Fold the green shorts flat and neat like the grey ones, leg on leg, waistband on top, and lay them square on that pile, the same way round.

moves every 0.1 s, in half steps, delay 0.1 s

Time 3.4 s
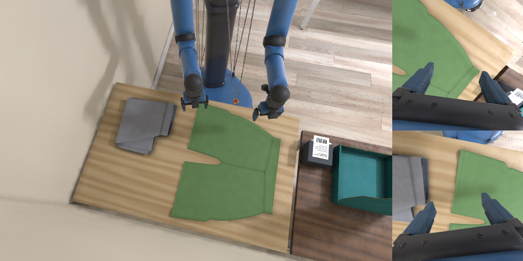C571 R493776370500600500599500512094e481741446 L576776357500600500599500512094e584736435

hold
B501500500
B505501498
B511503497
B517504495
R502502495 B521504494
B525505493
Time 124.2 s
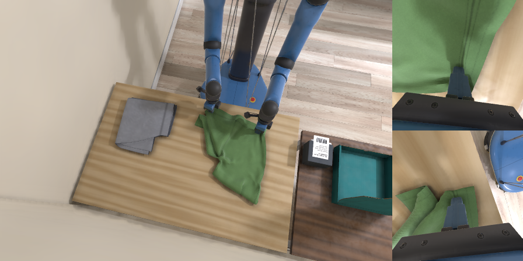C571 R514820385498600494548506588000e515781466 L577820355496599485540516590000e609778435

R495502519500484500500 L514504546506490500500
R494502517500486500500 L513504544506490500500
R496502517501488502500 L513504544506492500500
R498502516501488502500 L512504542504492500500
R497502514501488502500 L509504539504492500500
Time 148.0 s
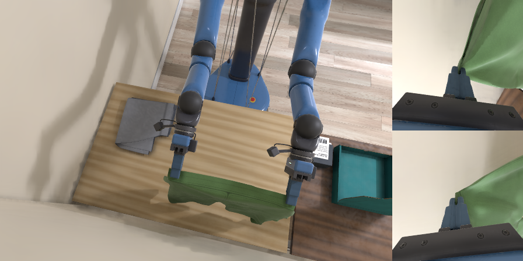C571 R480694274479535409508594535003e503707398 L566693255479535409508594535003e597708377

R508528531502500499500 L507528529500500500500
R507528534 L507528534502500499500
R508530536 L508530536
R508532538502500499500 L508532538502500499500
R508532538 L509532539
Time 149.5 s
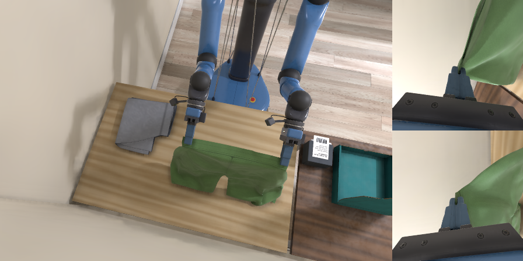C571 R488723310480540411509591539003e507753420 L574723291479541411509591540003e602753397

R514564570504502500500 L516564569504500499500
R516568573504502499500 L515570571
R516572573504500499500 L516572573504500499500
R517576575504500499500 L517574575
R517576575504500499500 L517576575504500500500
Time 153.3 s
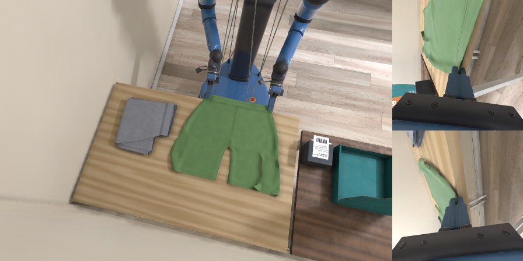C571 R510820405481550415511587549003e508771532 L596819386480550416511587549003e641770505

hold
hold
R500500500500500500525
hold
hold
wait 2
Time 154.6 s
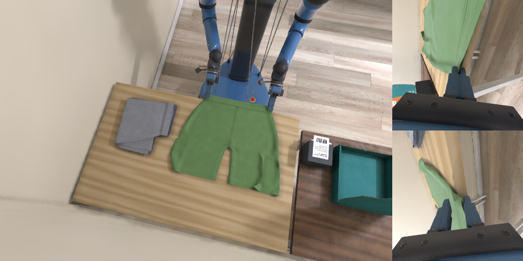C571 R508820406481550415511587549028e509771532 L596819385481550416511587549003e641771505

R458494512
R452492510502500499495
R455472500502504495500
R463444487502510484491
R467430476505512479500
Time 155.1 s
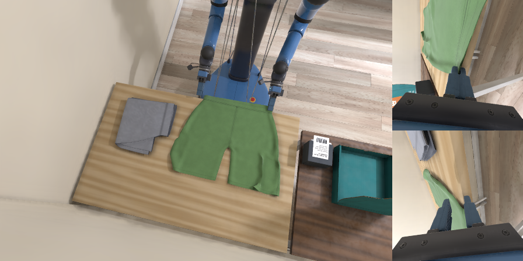C571 R497815408480552417516586549028e526770534 L596819386481550416511587549003e641771505

R471428470506514476493
R477440464505516474500
R482458460503520475500
R485468450502522473500
R487472439504520473496
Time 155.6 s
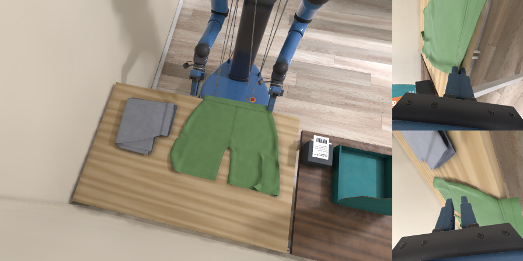C571 R490799398481559422543577547017e527776521 L596819386480550416511587549003e641771505

R487474430504520473500
R487476423504522473500
R488478421504522473500
R491482422502520473496
R490488425502520473500
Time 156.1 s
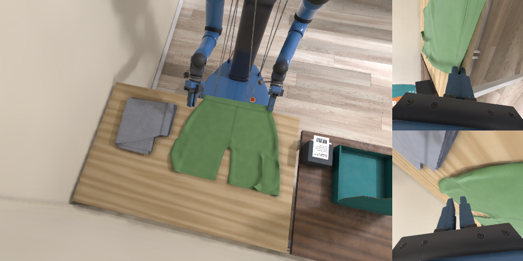C571 R486793378482567428571560538009e518783494 L596819385481550416511587549003e641771505

R491494428503522475500
R493500428503524475500
R494504425503524475500
R493506423503524475500
R494508425503526475497
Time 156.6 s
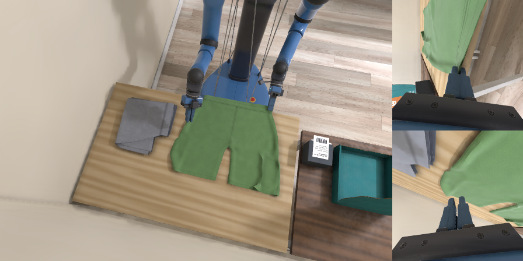C571 R484792357484573433590539521009e511782470 L596819386481550416511587549003e641771505

R495510427502526478500
R496512429502524478491
R495512433502524478500
R494512436502524478500
R493518428503522480500
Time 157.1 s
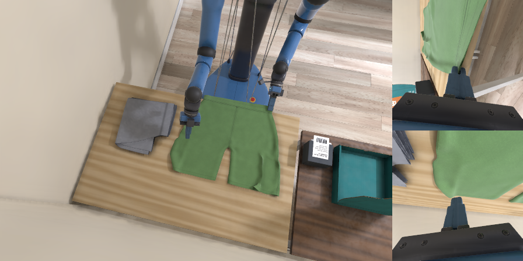C571 R483796337485578439598518499000e507775449 L596819385481550416511587549003e641771505

R491524417502518484500
R491526417501516487500
R493526428502516488500
R495524444500514489500
R495520459501510491500
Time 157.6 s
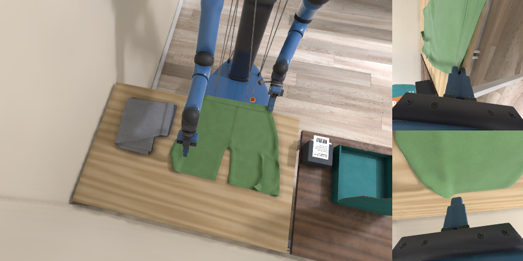C571 R480803315487581444598503481000e504761429 L596819385481550416511587549003e641771505

R497514475500506496500
hold
hold
hold
hold
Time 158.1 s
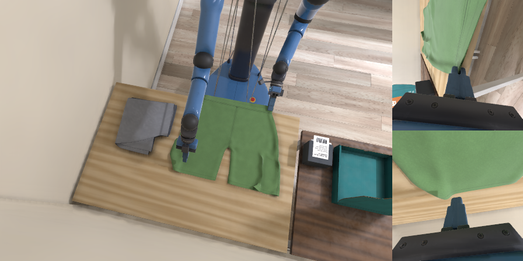C571 R480805311487582444597500478000e503755422 L596819385480550416511587549003e641771505

R498500501
R496500501 L498500501 B500500501
R493500505 L496500500 B500500503
R491498506500502500500 L496500500500502500500 B501499504
R490498506 L496500500 B501499505
R487500510500502500500 L493500498500502500500 B501499506
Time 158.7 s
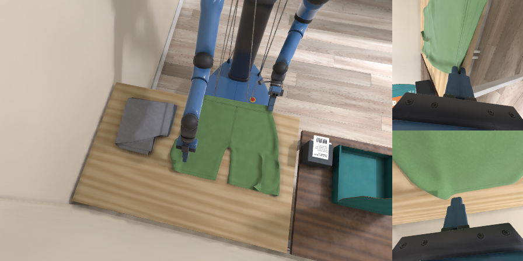C571 R480805311487582444598500478000e503755422 L596819385481550416511587549003e641771505

R484502513500504500500 L491500499500504500500 B501499507
R482500514500504500500 L491498499500504500500 B501499508
R480500514500504500500 L489498500500504500500 B501498509
R476498516500504500500 L487500501500504500500 B501498510
R474500517500504500500 L485500500502506499500 B501498512
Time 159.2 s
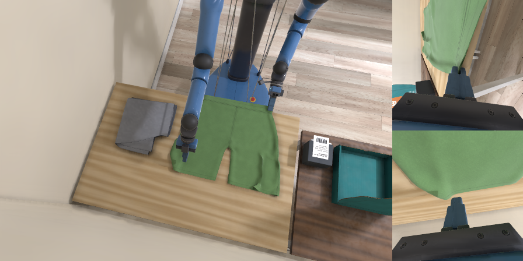C571 R480805311487582444597500478000e503758423 L596819385480550415511587548003e640771506

R473500519500506500500 L484500498502506499500 B502498513
R469500521500506500500 L484500498500506500500 B502498514
R468500521500506500500 L484500498500506500500 B502498515
R466500524500506500500 L482500498500506500500 B502497515
R463498525500506500500 L480500499500506500500 B502497516
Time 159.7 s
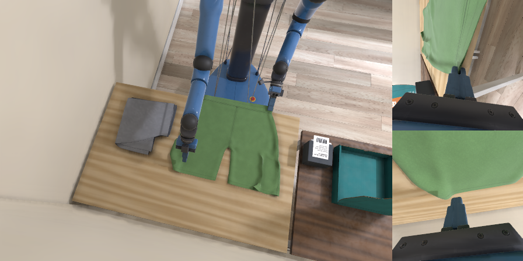C571 R480805311487582444597500478000e503761423 L596819385480550416511587549003e639772506

R461500526500508500500 L480500499500508500500 B502497517
R462500528500508500500 L480500499500508500500 B502497519
R460498529500508500500 L478500498500508500500 B503497519
R458500529500508500500 L475498497500508500500 B503497520
R455500528500508500500 L475498497500508500500 B503497520
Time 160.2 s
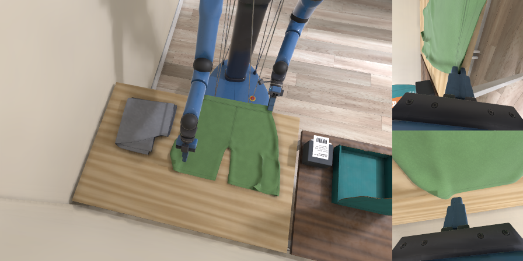C571 R479805312487582444597500477000e503765422 L596819386480550416512587549003e637773508

R454502531500508500500 L476500499500508500500 B502497521
R453500534500510500500 L476500499500510500500 B503497522
R452498536500510500500 L475500497501510502500 B503496522
R451498534501508502500 L473500498501508502500 B503496522
R449502533501508502500 L473500498500510500500 B503496523
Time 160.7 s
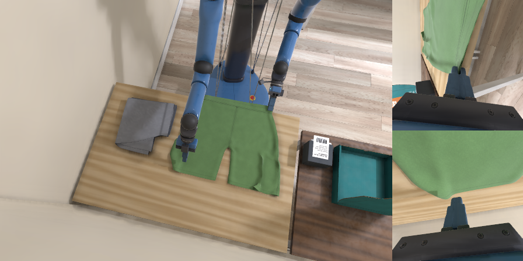C571 R479805311487582444597500477000e503769422 L596819385480550416511587549003e634774509

R451500534500510500500 L473498498500510500500 B503496524
R450500537500510500500 L473498498500510500500 B503496524
R448500538500510500500 L471500498502510499500 B503496524
R447498536500510500500 L471500498502510499500 B503496524
R447500536502510499500 L471500496500510500500 B503496524
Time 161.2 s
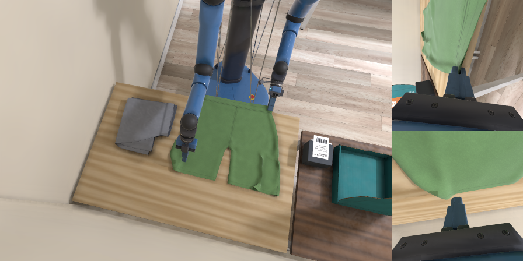C571 R479805311487582444597500478000e504772421 L596819386480550416511586549003e631776510

R448500538500510500500 L471500496500510500500 B503496525
R448500538500510500500 L471498496500510500500 B503496525
R447500536500510500500 L473498498500510500500 B504496524
R447500536500510500500 L473500498500510500500 B504496524
R447500536501510502500 L471500496500510500500 B503497524
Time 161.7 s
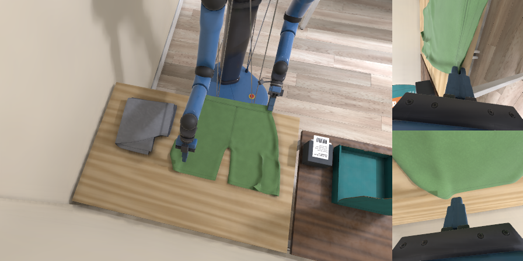C571 R479805311488582444597500478000e505775420 L596819385480550416511586549003e628777511

R450500537501510502500 L471500496500510500500 B503497524
R450500537500510500500 L474500499500510500500 B503496524
R449498535500510500500 L474500499500510500500 B503496524
R449500535500510500500 L473500498500510500500 B503496523
R451500534500510500500 L473498496500510500500 B503496522
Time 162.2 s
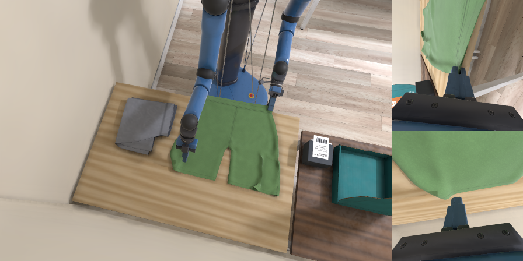C571 R480805311487582444597500478000e507777419 L596819386480550416511587549003e626778512

R453500534500508500500 L475498497501508502500 B503496522
R455500533500508500500 L476500499501508502500 B503497522
R456500530501508502500 L476500499500508500500 B503497521
R458500529501508502500 L478500498500508500500 B502497520
R458498529500508500500 L478500498500508500500 B502497519
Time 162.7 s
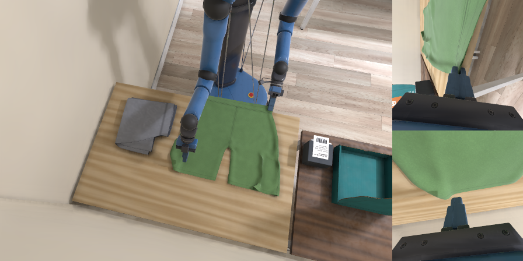C571 R480805311487582444598500478000e509779418 L596819385481550416511587549003e623779513

R460498529500508500500 L478500498500508500500 B502497519
R462500528500508500500 L480498497500508500500 B503497518
R463500525500508500500 L480498497500508500500 B502497517
R464500523500506500500 L481500497500506500500 B502497516
R468500521500506500500 L482500498500506500500 B502497515
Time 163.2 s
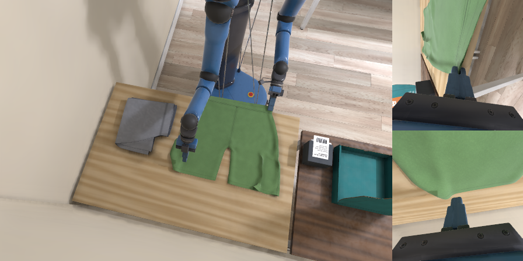C571 R480805311487582444597500477000e511780417 L596819385480550416511587549003e620779513

R470500522500506500500 L483498500500506500500 B502498514
R471500520500506500500 L485500500500506500500 B502498514
R475500518500506500500 L487500499500506500500 B502498513
R476500516 L488500498 B501498511
R478500515501504502500 L488500498500504500500 B501499510
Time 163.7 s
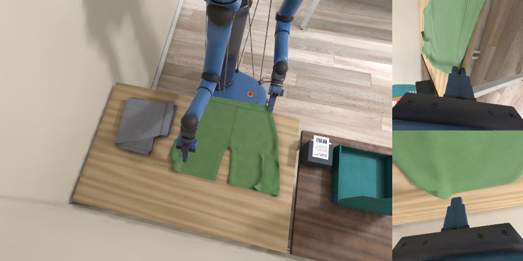C571 R480805311487582444597500478000e513781416 L596819386480550416511587548003e618780514

R480498514501504502500 L489498500500504500500 B501499509
R484498513500504500500 L491498499 B501499508
R487500510 L493500498500502500500 B501498507
R488500507500502500500 L496500500502504499500 B501499505
R490500506 L496500500 B501499504
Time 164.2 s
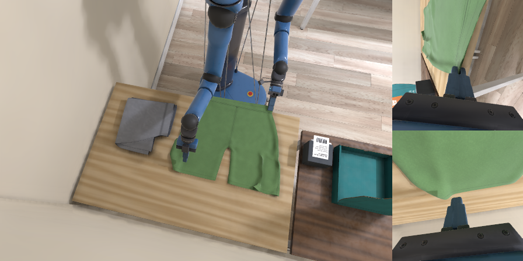C571 R480805311487582444598500478000e514781415 L596819386481550415511587548003e617780514

R493500505500502500500 L496500500 B500500503
R497498503 B500500502
hold
R498498501
hold
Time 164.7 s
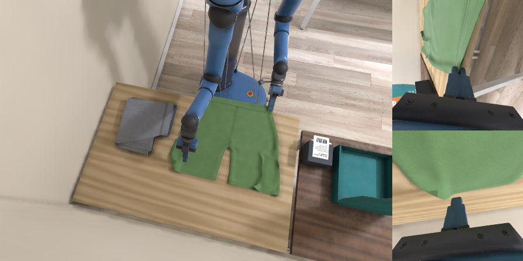C571 R480805311487582444597500478000e515781415 L596819386481550416511586549003e617780514

hold
hold
hold
R502504495502500499500
R504512488504500499500
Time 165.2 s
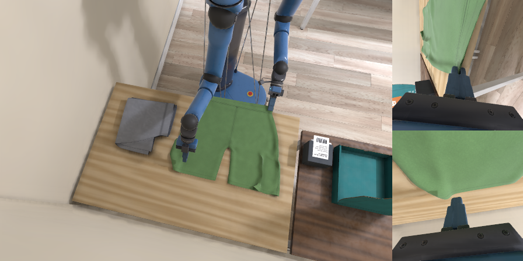C571 R480805311487582444597500478000e515781415 L596819385481550416511586549003e617780514

R503520481506500500500
R503524475508500499500
R505528470510500498500
R508532471512500497500
R506534478512500497500
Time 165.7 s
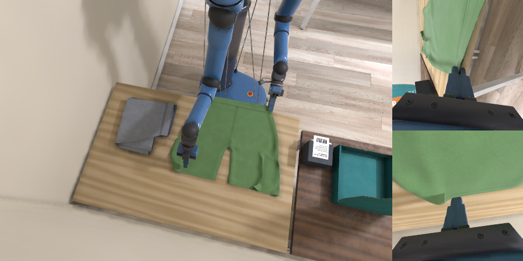C571 R481812304488586450597500478000e513780408 L596819385481550416511586549003e617780514

R503532486512500497500
R503526492509500496500
R505520496507500497500
R508510499
R513502499
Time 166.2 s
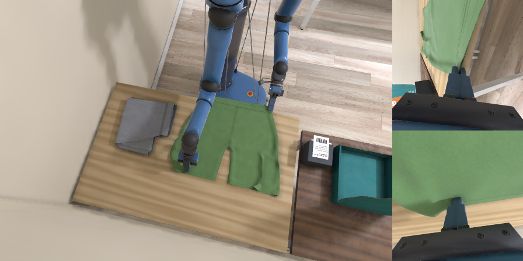C571 R482819301491591459597500478000e512777401 L596819385481550416511586549003e617780514

R518502502
R520502503
R522502502
R524502501
R524502501
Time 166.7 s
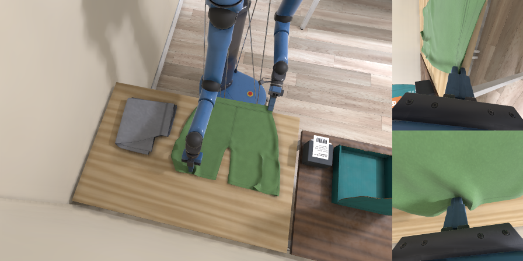C571 R487819302491590459597500478000e513778402 L596819386481550416511586549003e617780514

R524502501
R524502501
R522502502
R519502503
R516502502
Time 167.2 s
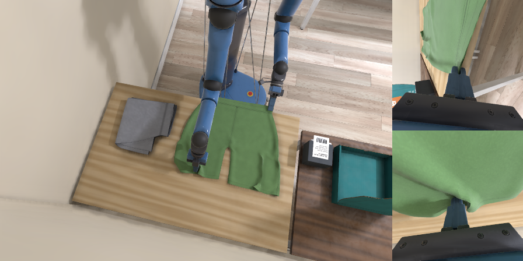C571 R493819302490590458597500478000e515778403 L596819386481550416511586549003e617780514

hold
hold
hold
R506502500
R513502499
R517502500
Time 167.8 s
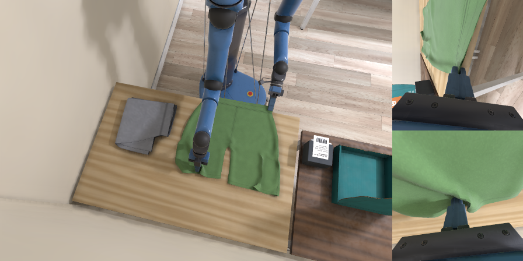C571 R495819302491590458597500478000e516778404 L596819386481550416511586549003e617780514

R519502499
R519502499
R519502499
R517502500
R513502501
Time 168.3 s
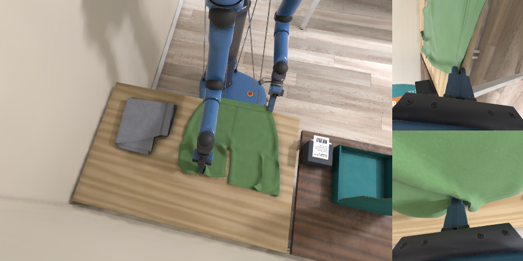C571 R500819302490590458597500478000e517779404 L596819386481550416511586549003e617780514

R509502501
hold
hold
hold
R498494501504496500514
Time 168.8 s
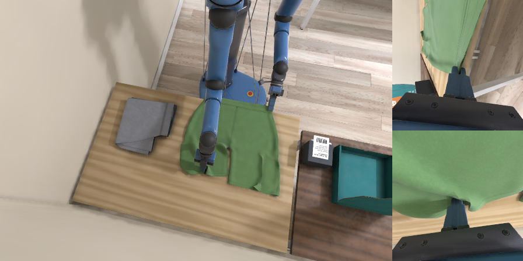C571 R502819302490590458597500478000e518779404 L596819386481550416511586549003e617780514

R498486501507490502509
R494478502510486503500
R491474506512484504515
R488480509515480505500
R487486511515476505513
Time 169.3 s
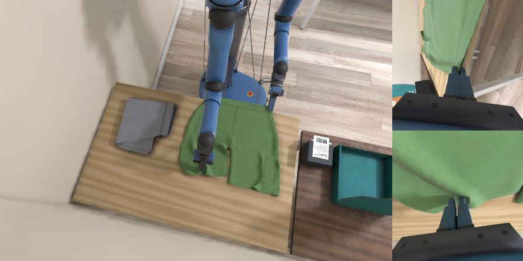C571 R501815303493594466599504489008e517777401 L596819385481550416511586549003e617780514

R484492513517474504500
R480496514519474503506
R478498515518474502500
R479500517516474502506
R479500517516474502500
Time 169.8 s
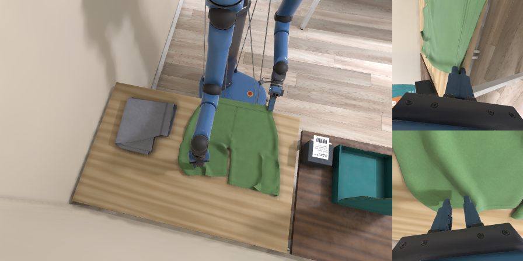C571 R496813307497598480599507515033e514775395 L596819385481550416511586549003e617780514

R482500515516474502503
R486502514518474502500
R490510513517476500500
R493522509516478498500
R496530506514482499500
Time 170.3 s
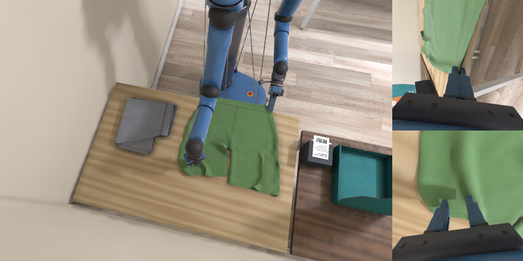C571 R492815311499600495592503540036e511772390 L596819385481550416511586549003e617780514

R499528503
R501522502502498499500
R501512502
hold
hold
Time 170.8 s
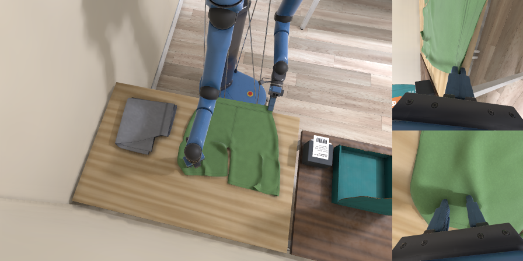C571 R491821311500600500589500546036e510771388 L596819386481550416511586549003e617780514

R500502500500500500494
hold
hold
hold
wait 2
R500502500500500500495
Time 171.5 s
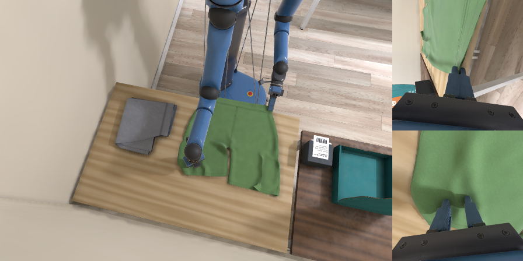C571 R491821311500600500589500546030e510771388 L596819386481550416511586549003e617780514

hold
R500502500500500500495
hold
R500502500500500500495
hold
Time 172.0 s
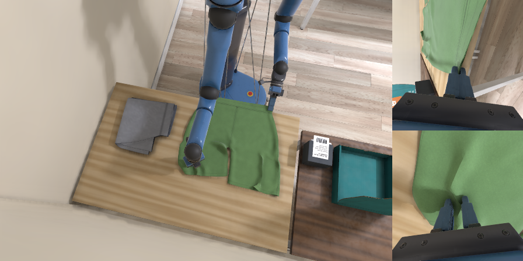C571 R491821311500600500589500546016e510771388 L596819386481550416511586549003e617780514

R500502500500500500495
hold
R502502499500500500497
hold
R500502500500500500496
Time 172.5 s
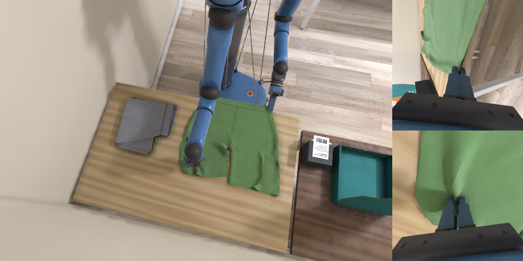C571 R491821311500600500589500546011e511771388 L596819386481550416511586549003e617780514

hold
hold
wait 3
R500496500497500503500
R498490501495502509500
R496482500494502511500
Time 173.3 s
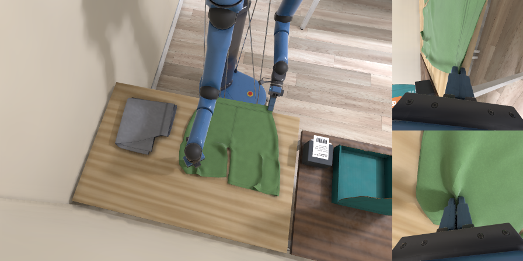C571 R491820311499600499589501546008e511771389 L596819385481550416511586549003e617780514

R491474499491502514500
R489468500490504517500
R487464501488502520500
R487470501487500520500
R489478500489500521500
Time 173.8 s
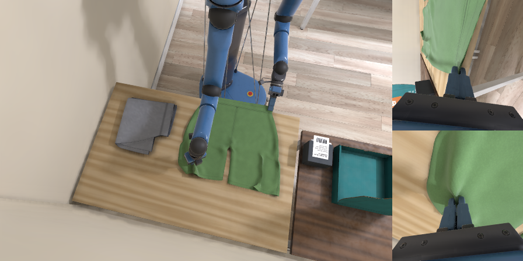C571 R489813311484598490589518543007e514774393 L596819385481550416511586549003e617780514

R490480502489500521500
R487480501489498521500
R486480501489498521500
R486480501489498521500
R486482501491498521500
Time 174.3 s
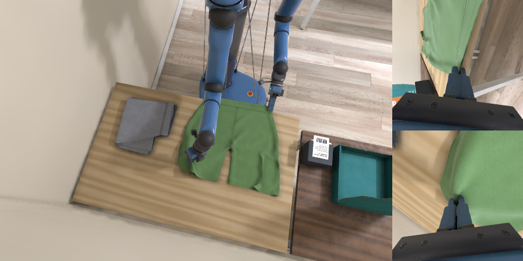C571 R486807312465592480582540540008e517777399 L596819385481550416511586549003e617780514

R487484501492500518500
R492486501492500514500
R492490501495498509500
R496494500496500506500
hold
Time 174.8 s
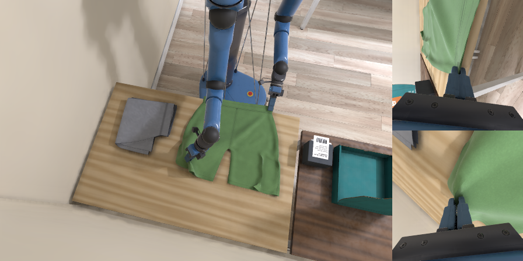C571 R483803312453584473575554538008e519778403 L596819385481550416511586549003e617780514

R500500500500500500500
hold
hold
hold
hold
R501494504
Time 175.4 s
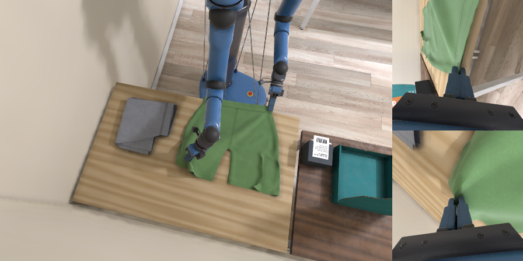C571 R483803312452583473575555537008e519778404 L596819385481550416511586549003e617780514

R505488507499500498500
R507484508
R509480512499500496500
R512474515499500496500
R512472515499500496500
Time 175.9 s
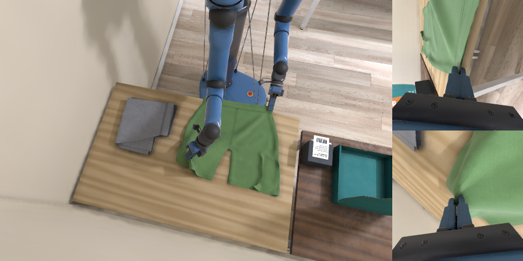C571 R484799314454584472576554537008e519779405 L596819385481550416511586549003e617780514

R512474515500500496500
R511478513500500496500
R510482509499500496500
R507486506
hold
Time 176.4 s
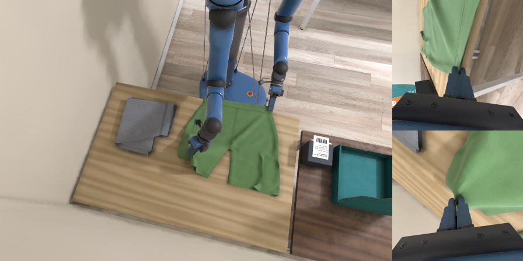C571 R487793317457586471578551536007e519779405 L596819385481550416511586549003e617780514

hold
hold
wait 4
R494500500499498503500
R489500500497496508500
R485502500494494511500
